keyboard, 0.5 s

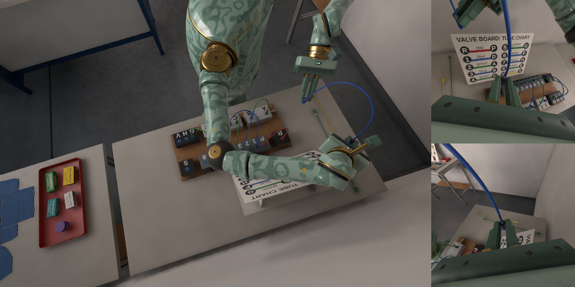R 367 606 205, 62 57 54, 69 -7 -72, 12. L 258 607 368, -15 68 -72, -99 -5 16, 12. Base. Camera 1801, -7 94 33, 100 7 0

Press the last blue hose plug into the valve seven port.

R> a7 r1 s11 i5 e1 x11 L> a5 r1 s23 k4 l1 x12
